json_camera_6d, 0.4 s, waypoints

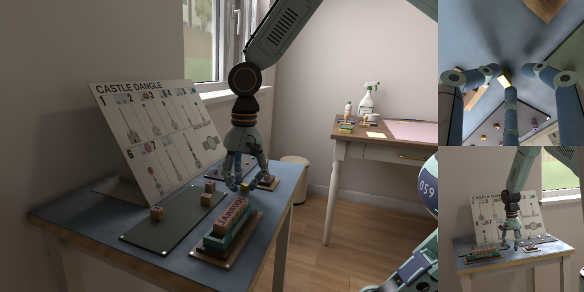R 57 94 637, -1 96 28, -94 -10 33, 31, tips 0 -24 146, 20 12 146, -20 12 146. Camera 296, 1 -96 -28
{"arm": {"position": [0.057, 0.094, 0.637], "rotation": [-0.342, 0.258, -0.904, -0.940, -0.100, 0.327], "gripper": 0.031, "thumb": [0.000, -0.024, 0.146], "index": [0.020, 0.012, 0.146], "middle": [-0.020, 0.012, 0.146]}}

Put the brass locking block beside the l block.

{"arm": {"position": [0.057, 0.097, 0.638], "rotation": [-0.342, 0.258, -0.904, -0.940, -0.101, 0.327], "gripper": 0.025, "thumb": [0.000, -0.022, 0.145], "index": [0.018, 0.011, 0.145], "middle": [-0.018, 0.010, 0.145]}}
